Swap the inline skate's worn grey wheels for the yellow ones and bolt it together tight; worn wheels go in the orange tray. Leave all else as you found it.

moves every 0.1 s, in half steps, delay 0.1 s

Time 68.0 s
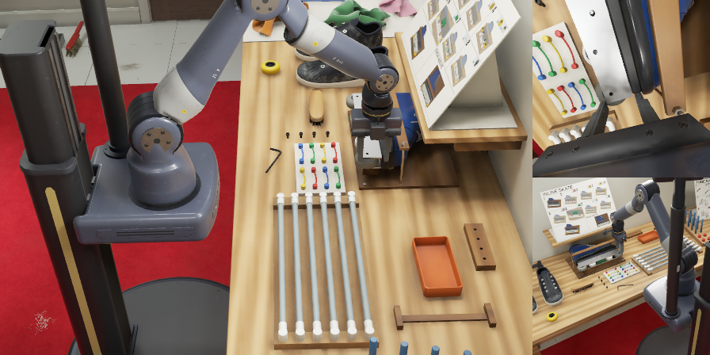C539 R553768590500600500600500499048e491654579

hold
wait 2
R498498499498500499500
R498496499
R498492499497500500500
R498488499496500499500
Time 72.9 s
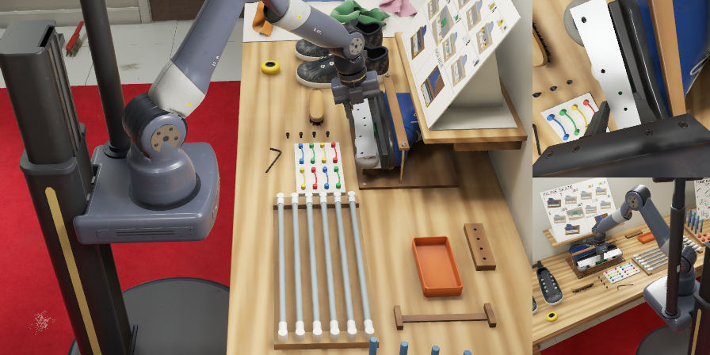C539 R551766627523597500597477495045e483653597

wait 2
R498496499
R498490499
R498484499502500501500
R498484499501498506500
R497488498499496514500
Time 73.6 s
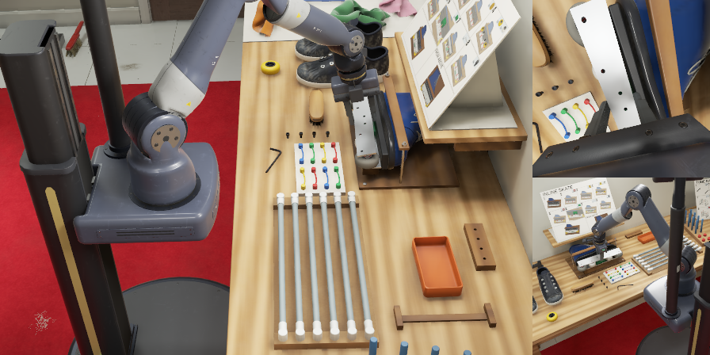C539 R551765627523597500597477495045e482652596

R494490498499496522500
R493490500500496527500
R491488498501494526500
R494486488501496516500
R496480472
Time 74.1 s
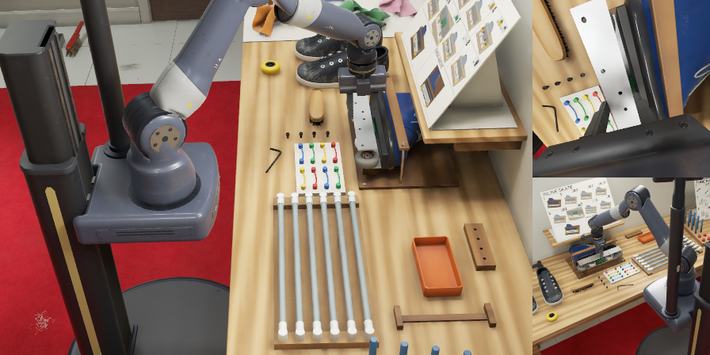C539 R550761627503600500600497499045e486655596

R495486444
R495496416
R493500402
R491500398
R492500397
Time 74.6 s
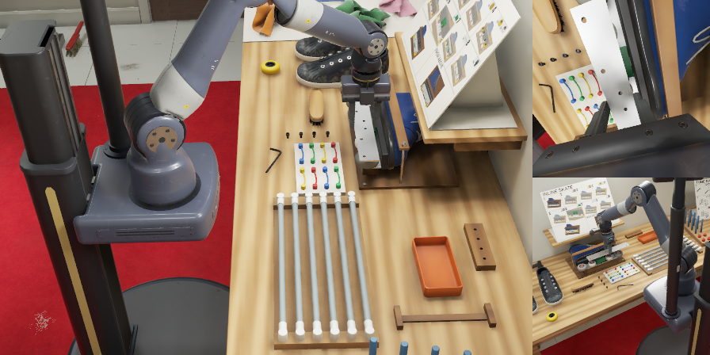C539 R549759610501600500600499499045e484651587

R493500395
R493500395
R492500397
R491500398
R494500398
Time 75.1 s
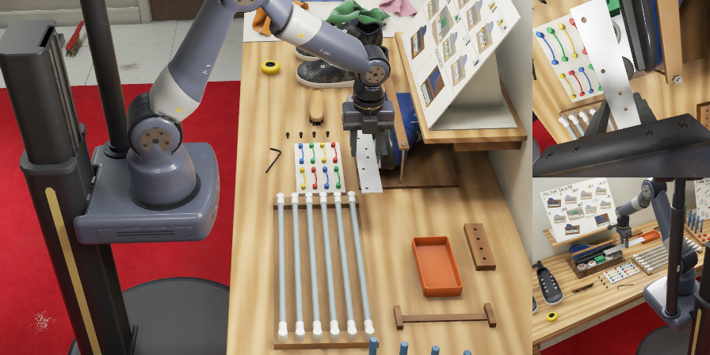C539 R547759581501600500600499499045e482647574

R495500396
R498500399500500500500
R506500398
R518500399500506500500
R532502404500536500500
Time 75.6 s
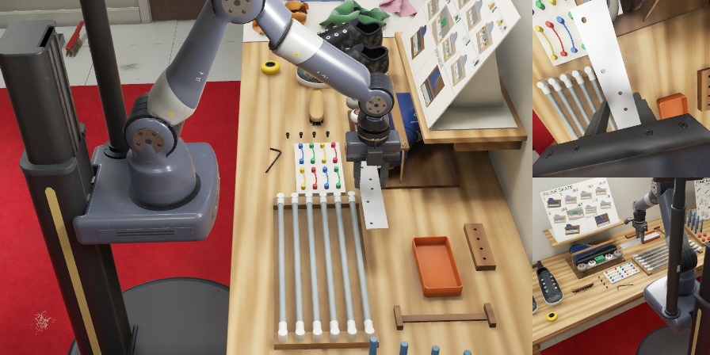C539 R547759553501600500600499499045e482647562

R544502408500566500500
R555500416497578500500
R564500420497580500500
R569502424500578500500
R570502425500578500500
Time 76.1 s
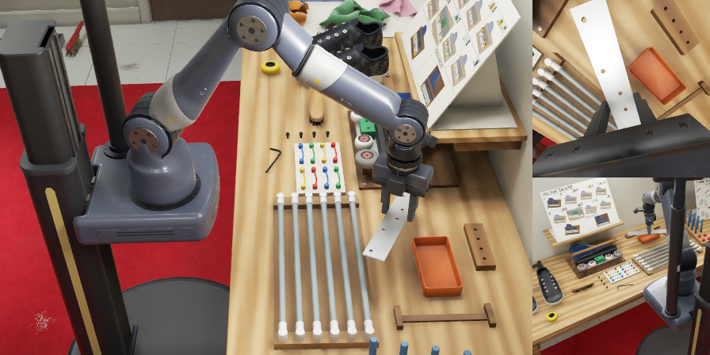C539 R560759529500600500584500446045e491656550

R571500428498576499500
R570502430498576499500
R568512431500582500500
R564526433500584500500
R546546452500554497500
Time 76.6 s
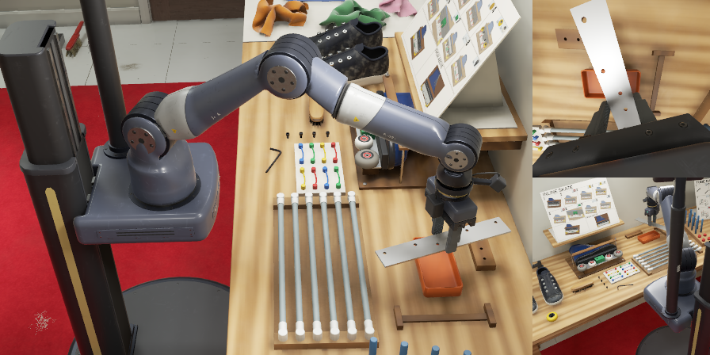C539 R580760509499600500524500403045e505677539

R527558473500518497500
R514550488
R504534495498500499500
R500516500
hold
